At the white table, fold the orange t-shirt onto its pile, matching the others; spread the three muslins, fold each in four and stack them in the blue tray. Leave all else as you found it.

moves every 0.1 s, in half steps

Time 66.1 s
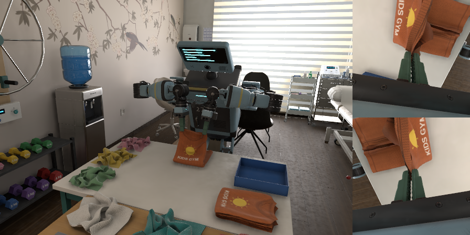C517 R507619572505598483465486407005e445573629 L538618561485598491534514593004e622573563

hold
hold
hold
hold
hold
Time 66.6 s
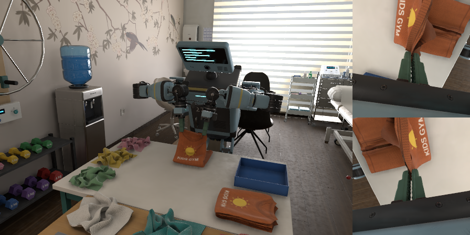C517 R506619571505599484465486407005e445573628 L537619560486599491534513593004e622573563

hold
hold
hold
hold
R505502511496500501500 L505502511497500503500
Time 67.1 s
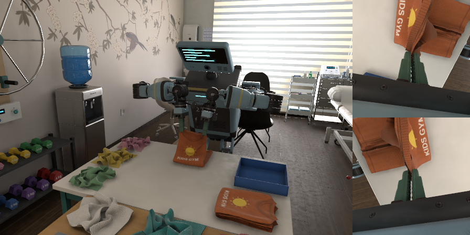C517 R506619572505599483465486407005e445573628 L537619560485598491534514593004e622573563

R508504523490500501500 L510504522491500506500
R512506530486500501500 L512506530489500507500
R513510534486502501500 L513510534487500507500
R513516536484502502500 L515516535486500510500
R514520538482500502500 L516520537486500510500
